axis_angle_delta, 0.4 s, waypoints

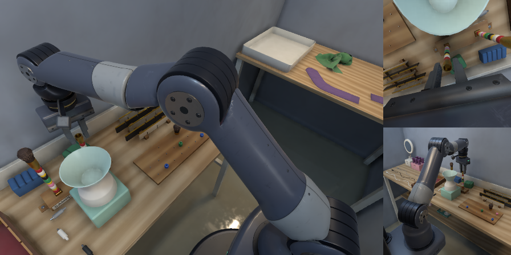R 668 111 186, 0 0 -100, 21 98 0, 27. Base. Camera 225 267 659, 33 -59 -73, -82 -56 8

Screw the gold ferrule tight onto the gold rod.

position: 0.0 0.0 0.0; rotation: 0.00 -0.01 1.00 51.5
base: 0.0 0.0 0.0
